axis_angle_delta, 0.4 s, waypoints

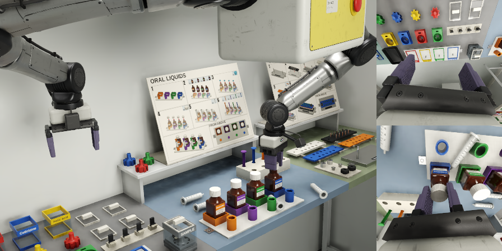R 245 -359 964, 0 0 -100, -4 100 0, 32. L 472 231 1159, 0 0 -100, -47 -88 0, 94. Base. Camera -389 795 1486, 63 -73 -28, -77 -64 -5

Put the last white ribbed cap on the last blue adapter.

right position: 0.0 0.0 -0.5; rotation: 0.00 0.00 -1.00 18.1; gripper: 0.0
left position: 0.0 0.0 0.0
